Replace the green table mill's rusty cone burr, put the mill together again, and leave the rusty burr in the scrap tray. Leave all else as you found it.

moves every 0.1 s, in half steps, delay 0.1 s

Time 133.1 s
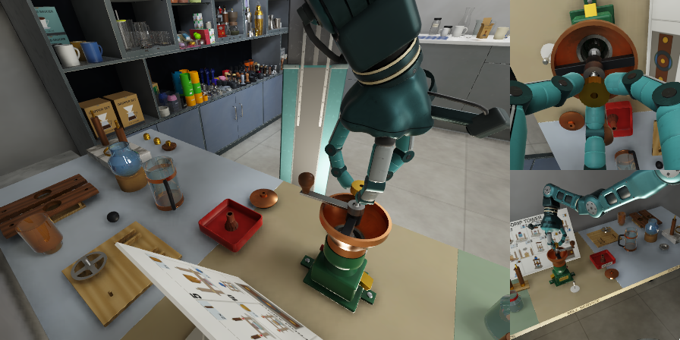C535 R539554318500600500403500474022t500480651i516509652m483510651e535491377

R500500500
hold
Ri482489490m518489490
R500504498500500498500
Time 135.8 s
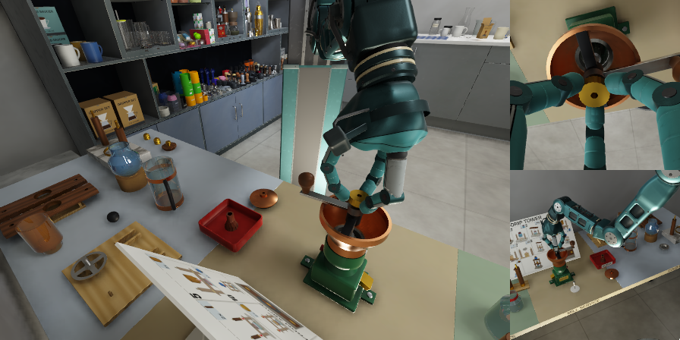C535 R539559318500600500483500599023t500480652i517510652m483510652e544513399

R500500500500412500500t500498500i501501500m499501500
R500502500502392500500
R500500498500388500500t500499499
R500500498500386498500i500500499
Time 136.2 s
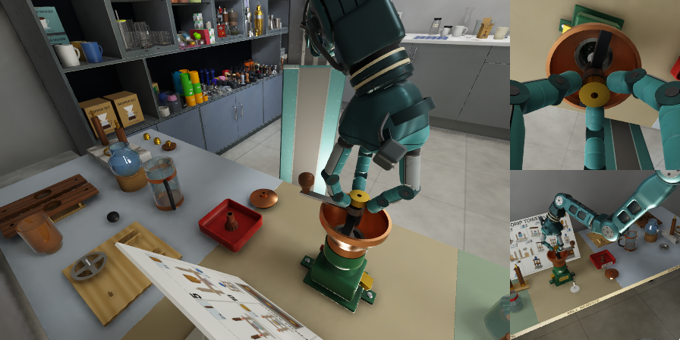C535 R539559318499600501428499569027t500477652i519511652m481511652e540510395

R500500498500388498500
R500498498500388500500t500501500
R500498500500396500500t500500501i499499501m502499500
R502498500500434500500t500502501
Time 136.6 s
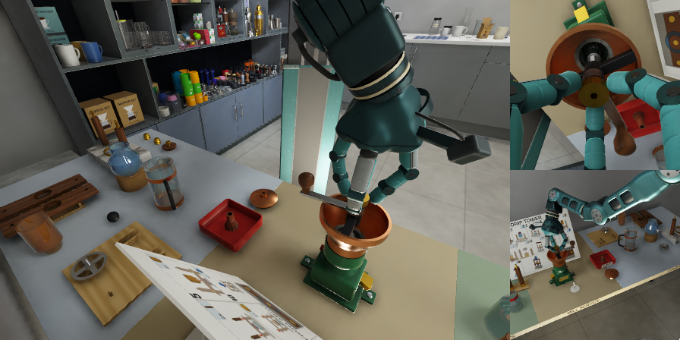C535 R539559317500600500400500493027t500477651i518511651m481511652e536497382

R502500500500482500500t500502501
R500502500500542500500t500502499i496498498m505497498
R498500500500588500500t500508496i488493493m513492493
R500500502500610500500t500512494i484491491m518489490
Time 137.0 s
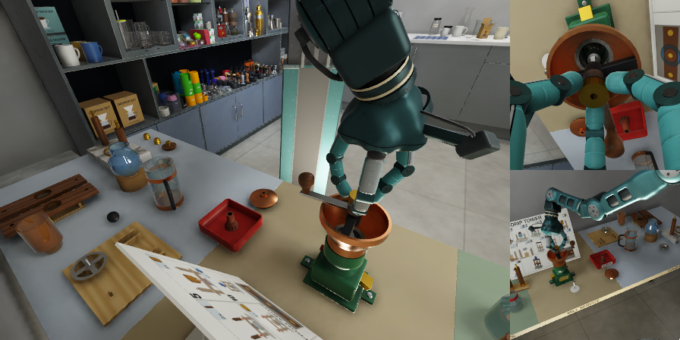C535 R539559317500600500400500496025t500479652i517510652m482511652e535494379

R500500502500614500500t500514494i482490490m519489489
R502498500498614500500t500515493i481489489m521488488
R502498500498612500500t500516492i480488487m522487486
R502498500498612498500
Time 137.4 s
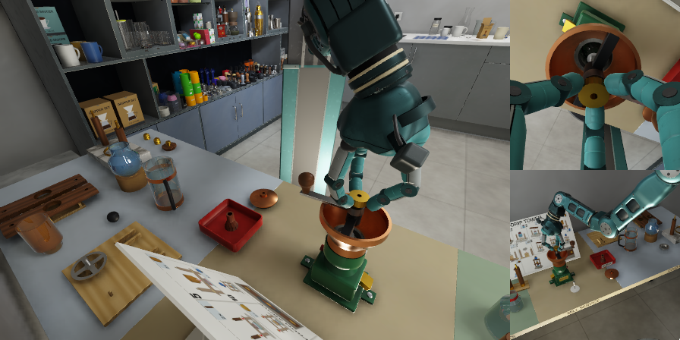C535 R539559318499600501430499572022t500480651i516509651m483510652e539508393

R502498500498604498500t500512494i484491491m517490490
R502498498498566500500t500504498i494497497m506497497
R502498498500516500500t500499500i501500500m499500500
R502498498502458500500t500498500m499501500
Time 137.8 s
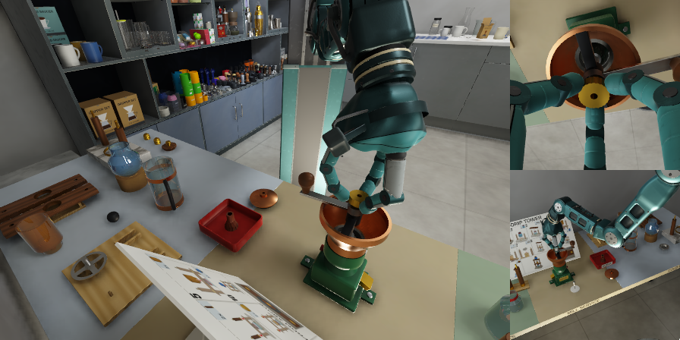C535 R539559318500600499483501598023t500479651i517510651m483510652e544513400

R500500500502412502500i501500500
R498500500500392500500
R500500500500388498500
R500500498500388500500
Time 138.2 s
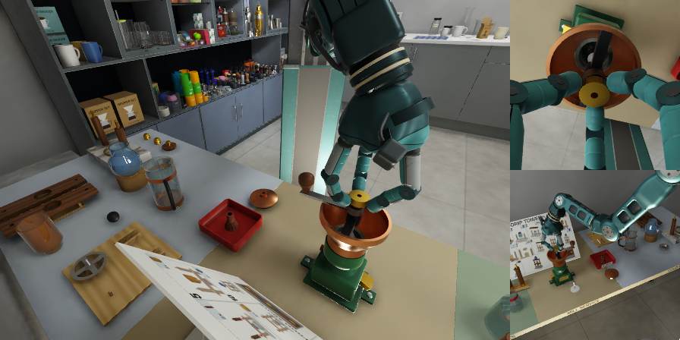C535 R539559318500600500428500570027t500478651i518511652m481511652e540510395

R500500498500386500500
R500500498500388500500t500501500
R500498500500396498500t500500502i499500501m501499501
R502498500502434498500t500497501i501501500m499500500
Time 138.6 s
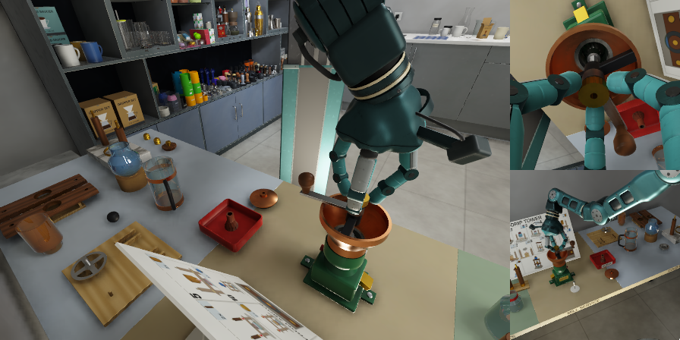C535 R539559318499600500400499494027t500478651i518511652m481511652e536498383

R500500500502482500500t500504498i492496497m508495496
R500500500500542502500t500512494i483490491m518490490
R498500500500588500500t500518492i478487487m524486486
R500500502498610500500t500513495i483490490m520489489
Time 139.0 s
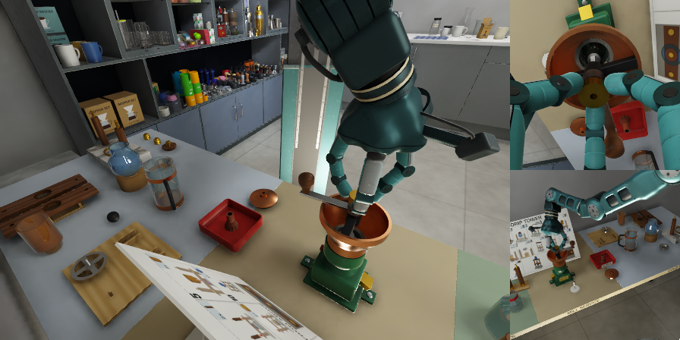C535 R539559317499600500400499497023t500480651i516509651m483510651e535493379

R500500502498612500500t500510496i486492492m516491491
R502498502500612500500t500512494i483490490m518490489
R502500500500612500500t500514493i481489488m520488488
R502500500500614500500t500515493i480488487m521488487
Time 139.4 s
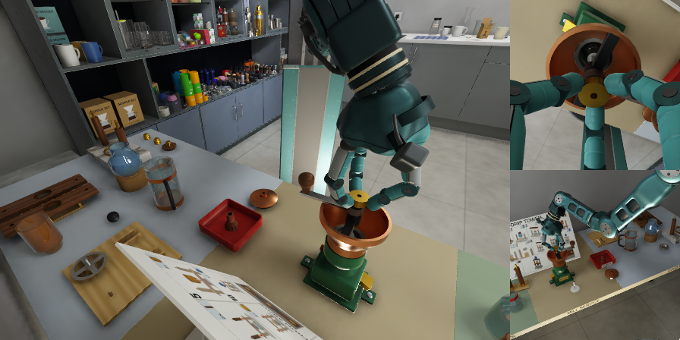C535 R539559318500600501430499572022t500480651i516509651m483510651e539508393

R502498500498606500500t500511495i484491491m517490491
R502498500498564500500t500504499i495497498m506497498
R502498500498516500500t500499500i501500500m499500500
R502500500500458500500t500498500
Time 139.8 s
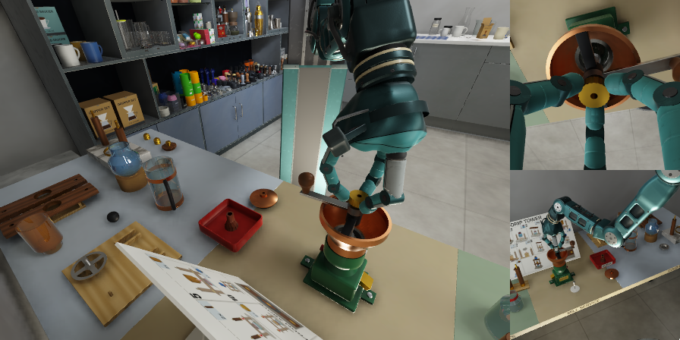C535 R539559318500600500483500598023t500479651i517510651m483510652e544513400

R500500500502412500500i500500499
R500500500502392500500
R500500498500388500500
R500500498500386500500
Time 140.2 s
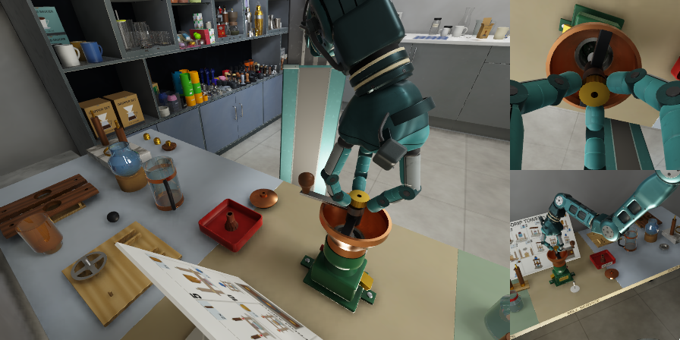C535 R539559318499600500428499570026t500477651i518511651m482510652e540510395

R500500498500386498500
R500500498500388498500t500501500i498499500
R500498498500396500500t500499502i502501502m498501501
R502498500500434500500t500497501i502501501
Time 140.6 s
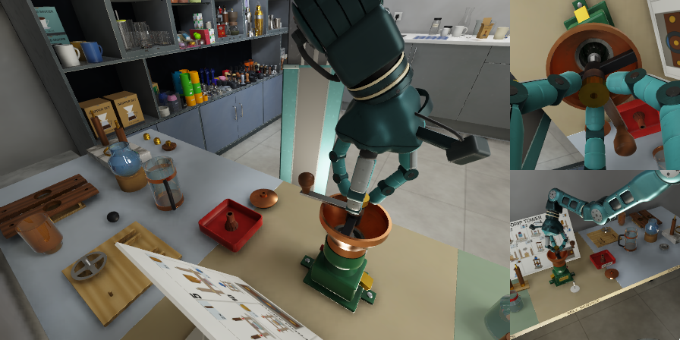C535 R539559318500600500400500494026t500478651i518510651m482511652e535497382

R502500502500482500500t500504499i493496497m508495497
R498502502500542500500t500514494i482490490m519489490
R498500500500588500500t500519491i477487486m525486485
R500500502500610500500t500513494i482489490m520488489
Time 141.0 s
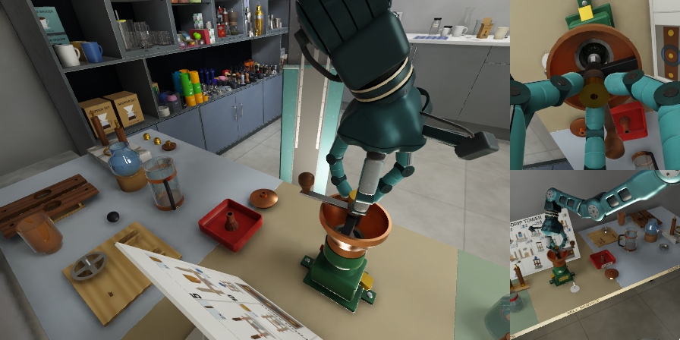C535 R539559317500600500400500496023t500480651i516509651m483510652e535494380

R500498502500614500500t500514493i480489488m522488487
R500498502500614500500t500515493i479488488m523487487
R500498500498612500500i479488487m522487486
R500498500498612500500
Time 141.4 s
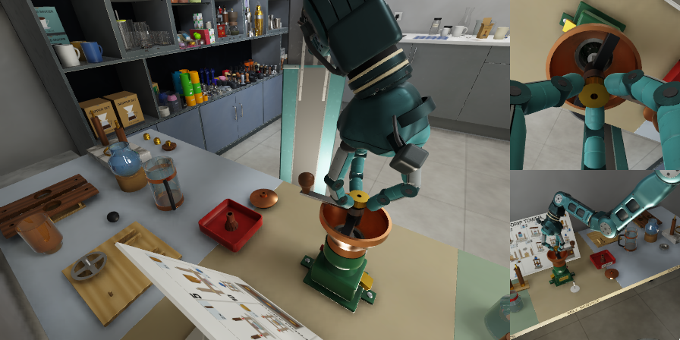C535 R539559318500600501430499572022t500480651i516509651m483510652e539507393

R502498500498606500500
R502498500498566500500
R502498500498524500500
hold
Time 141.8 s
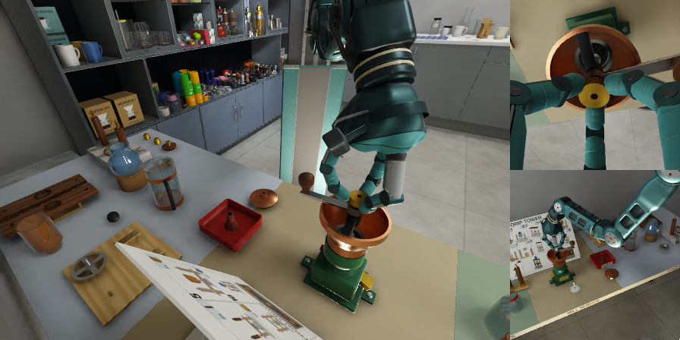C535 R539559318500600500483500599022t500480651i516509651m483510652e544513400

hold
Rt500511495i484491491m518490490
R502498500500492500500t500504498i494497497m506496497
R500498500502452500500t500499500i501500500m499500500
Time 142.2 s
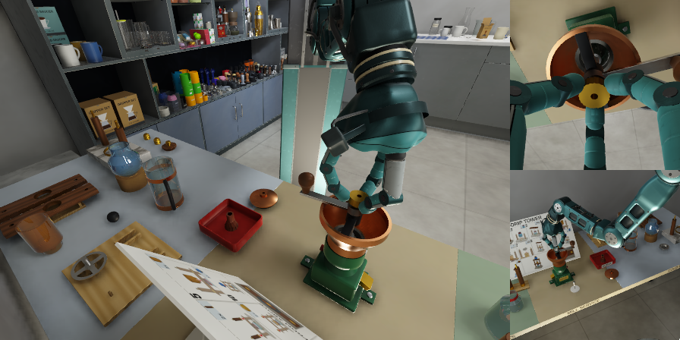C535 R539559318500600500483500599022t500480651i516509651m483510652e544513400

R500500500502412500500t500499500
R500500500500392500500t500499500i501500500m499500500
R500500500500388500500
R500500500500386500500
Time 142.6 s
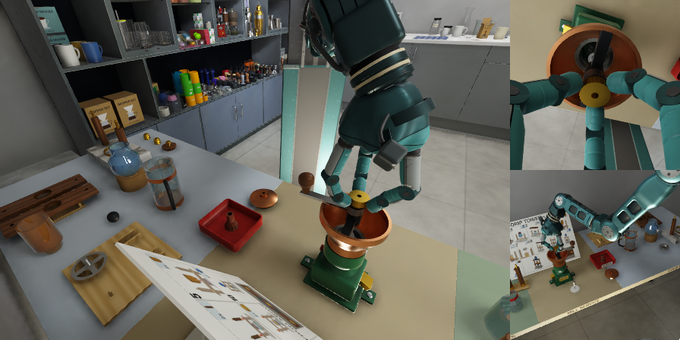C535 R539559318499600500428499569026t500478651i518511651m481511652e540509395

R500500498500388498500i499499499
R500500498500388498500
R500498498500396500500t500500501i502501501m502499500
R500498500500434500500i498499500m504498499
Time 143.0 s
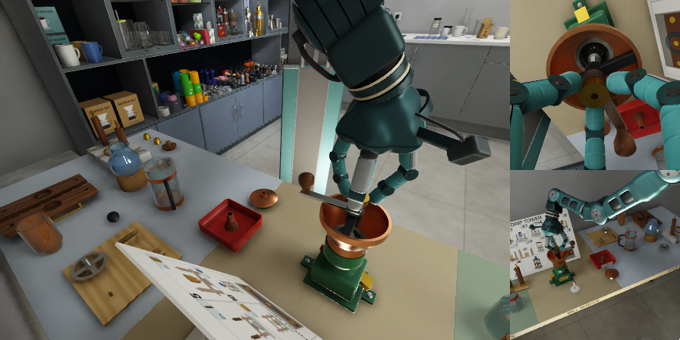C535 R539559317500600500400500493027t500478651i518510651m481511652e536497382

R500500502500482500500t500508497i489494495m513493494
R500502500500542500500t500515493i481489489m521488488
R500500500500590500500t500511495i486492493m516491491
R500500500500610500500
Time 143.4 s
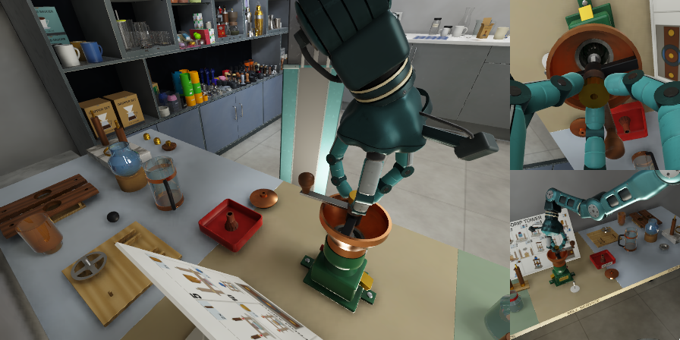C535 R539559317500600500400500496022t500480651i516509650m483510652e535494379

R500500500500612500500i487492493m516491491
R500498502500612500500t500512494i484491491m519489489
R502500502498612500500t500514493i482490489m521488487
R502500500498614500500t500515492i481489488m522487486
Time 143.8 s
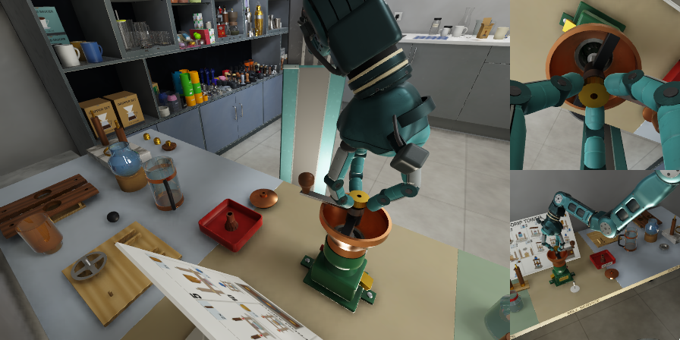C535 R539559318500600501430499572022t500480651i516509651m483510651e539507393

R502498500498604500500t500511495i485492492m517490491
R502498500498564500500t500504499i495497498m506497498
R502498498500516500500t500499500i501500500m499500500
R500498500502458500500t500498500i501501500m499501500
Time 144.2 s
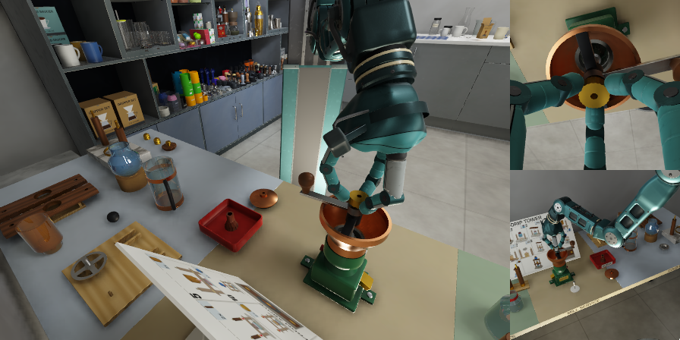C535 R539559318500600500483500598023t500479651i517510651m483510652e544513400

R500500500502412500500
R500502500500392500500
R500500498500388498500
R500500498500388498500
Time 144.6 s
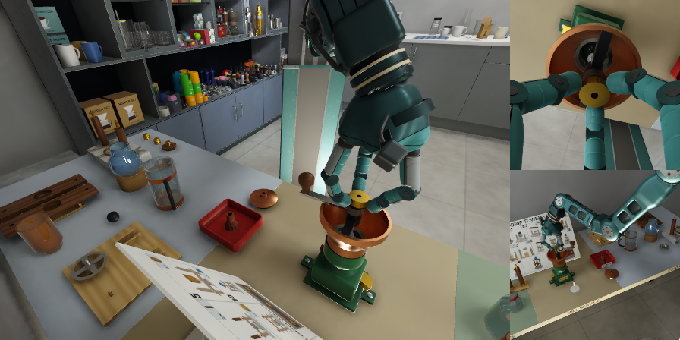C535 R539559318499600500428499569027t500478651i518511651m481511652e540509395

R500500498500388500500
R500500500500388500500i499499499
R500498500500396498500t500500501i500500501m501499500
R502498500500434498500i499499500m503498499
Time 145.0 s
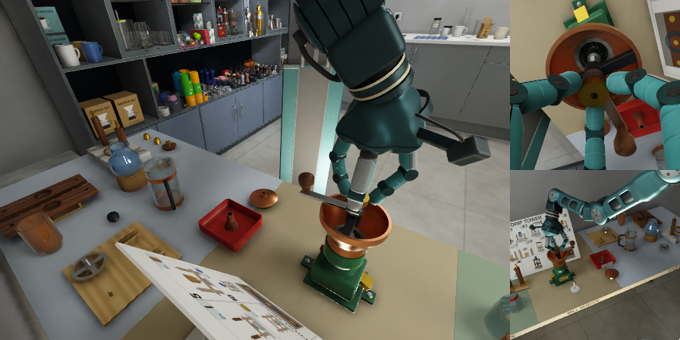C535 R539559318500600500400500494027t500478651i518510651m481511652e536497382

R502500500500482500500t500508497i490494495m512493494
R500500500500542502500t500514493i481489489m520488488
R500500500500588500500t500512494i484491491m517490490
R500498500500610500500t500509496i488493494m515491492
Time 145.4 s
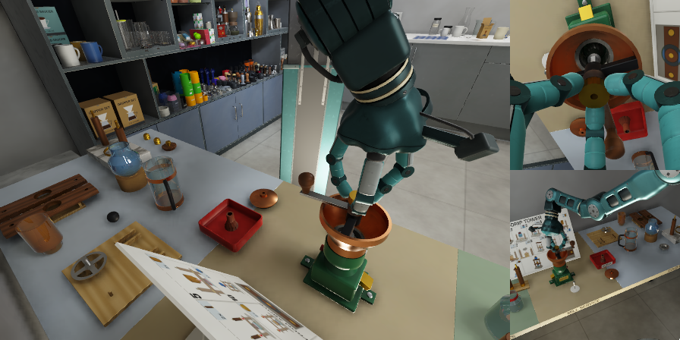C535 R539559317499600500400499496022t500480651i516509650m483510651e535494379

R500498502500612500500t500510496i487492493m516491491
R500498502498614500500t500512495i484491492m519489490
R500498502498614500500t500514494i482490490m521488488
R502498502500612500500t500514493i481489489m522487487
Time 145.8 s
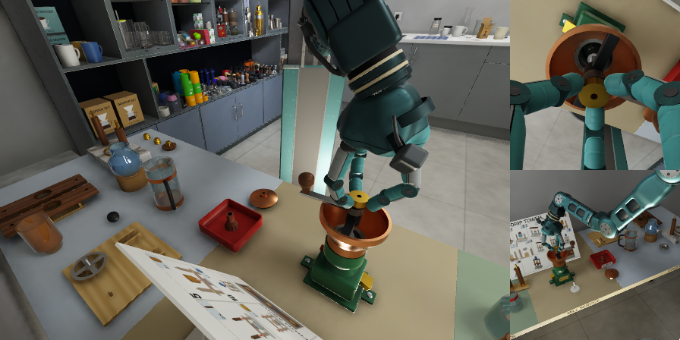C535 R539559318500600500431499572022t500480651i516509651m483510651e539508393

R502498500500604500500t500511495i486492492m517490491
R502498500498566500500t500504498i495497497m506497497
R502498500498516500500t500499500i501500500m499500500
R502500500500456500500t500498500m499501500
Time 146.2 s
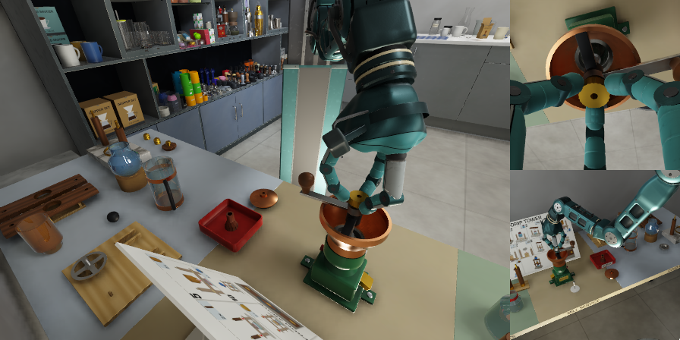C535 R539559318500600500483500599023t500479651i517510651m483510652e544513400

R500500500502412500500t500499500
R498500500500392500500
R500500498500388500500
R500500498500388500500
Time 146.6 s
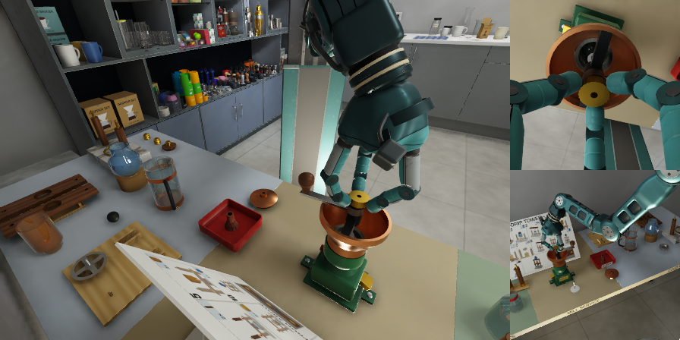C535 R539559318499600500428500569026t500478651i518510651m482511652e540510395

R500500498500388498500
R500500500500388498500
R502498500500396500500t500497501i502501501m501499500
R502498500502434500500t500502500i497498500m504498499
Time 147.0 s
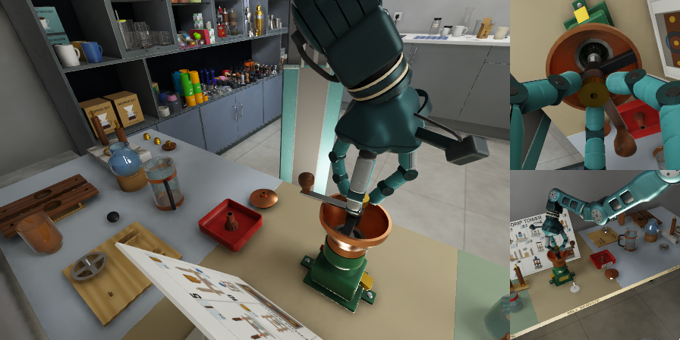C535 R539559318500600500400500494027t500478651i518510651m481511652e535498383

R500500500502482500500t500509497i488493495m513492494
R498500500500542500500t500517492i479488488m521488487
R500500500500588500500t500513494i482490489m519489489
R500500502500610500500t500510495i486492492m516491491
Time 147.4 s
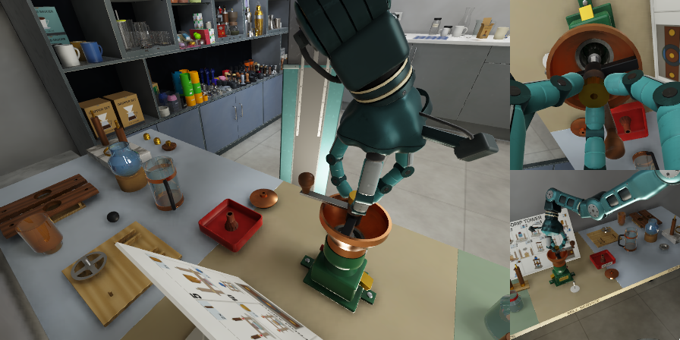C535 R539559317500600500400500497022t500480651i516509651m483510651e535493379

R500500502498612500500
R500500502498612500500t500512495i484491491m518490490
R502500502500614500500t500514494i482490489m520488488
R502498500500614500500t500515493i481489488m521488487
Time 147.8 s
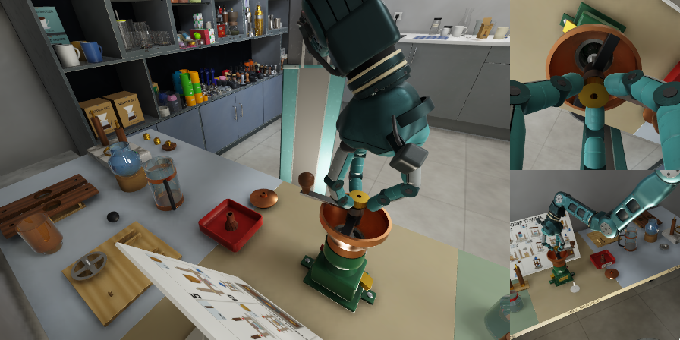C535 R539559318500600500430500572022t500480651i516509651m483510651e539508393

R502498500500604500500t500511495i485492492m516491491
R502498500498564500500t500503499i495497498m506497498
R502498500498516500500t500499500i501500500m499500500
R502500500500458500500t500498500
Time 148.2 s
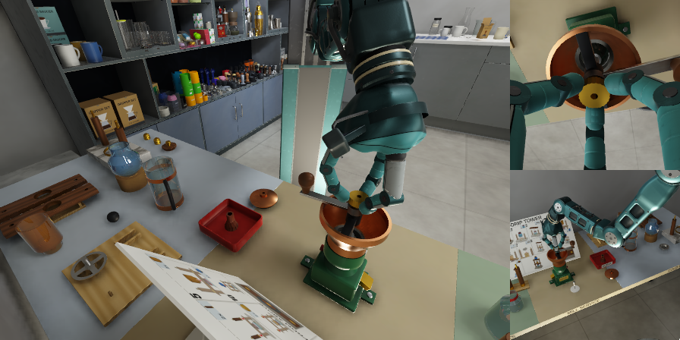C535 R539559318500600499483501598023t500480651i517510651m483510652e544513400

R500500500502412502500
R498500498502392502500
R500500498500388500500
R500500498500388498500
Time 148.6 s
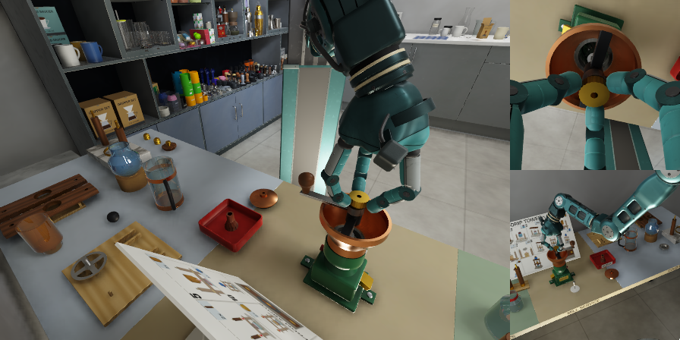C535 R539559318499600500428499569026t500478651i518510651m482511651e540509395

R500500498500388498500
R500500498500388500500
R500500500500396500500t500499502i502501501m498501501
R502498500502434498500t500501500i498499499m503498499
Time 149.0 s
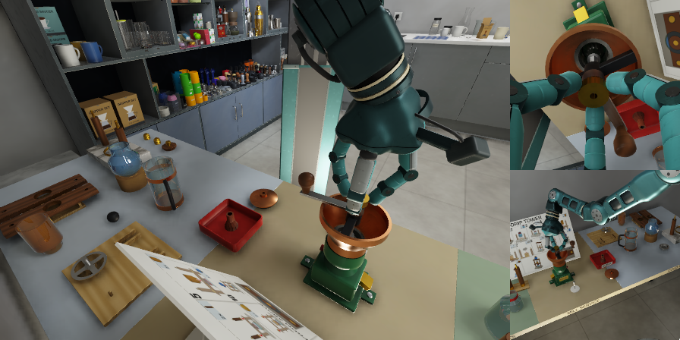C535 R539559317499600500400499494026t500478651i518510651m481511652e536497383

R502498500502482500500t500508497i488493495m512493495
R500500500500542502500t500516492i479488488m522487488
R498500502498588500500t500514494i481489490m520488489
R500500502498610500500t500510496i485492492m517490491
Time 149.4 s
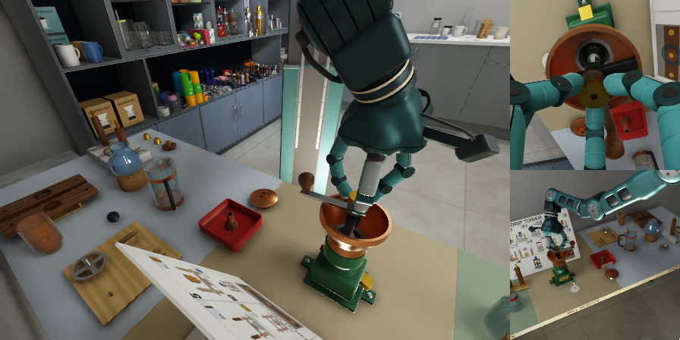C535 R539559317499600500400499496022t500480651i515509651m483510651e535493379

R500500502500614500500t500512494i483490490m519489489
R502500502500612500500t500514493i481489488m521488487
R502500502498612500500t500515493i480488488m522487487
R502500502498614500500
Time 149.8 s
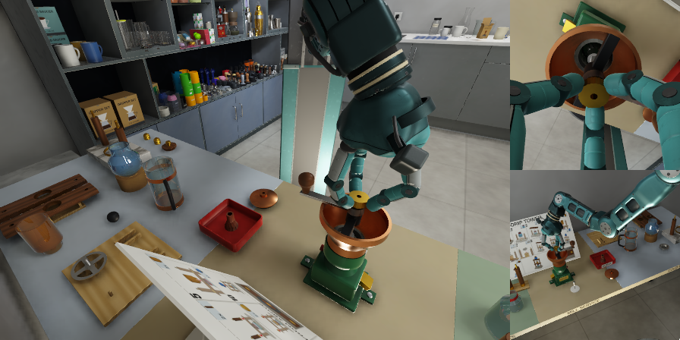C535 R538559318500600501430499572022t500480651i516509651m483510651e539507393

R502498500498606500500
R502498500498566500500
R502498498498524500500
hold
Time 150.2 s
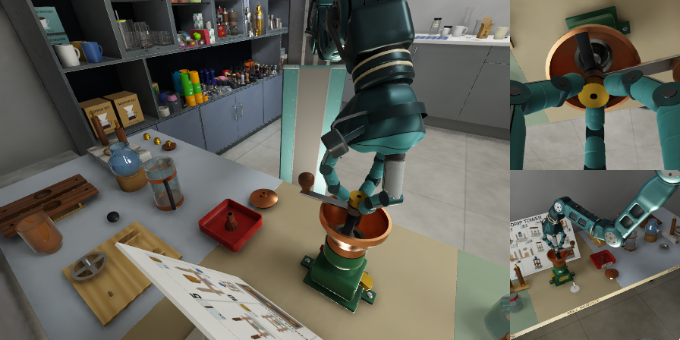C535 R539559318501600500484500599022t500480651i516509651m483510651e544513400

hold
Rt500511495i484491491m517490490
R502498500500490502500t500504498i494497497m506496497
R502500500500452502500t500499500i501500500m499500500
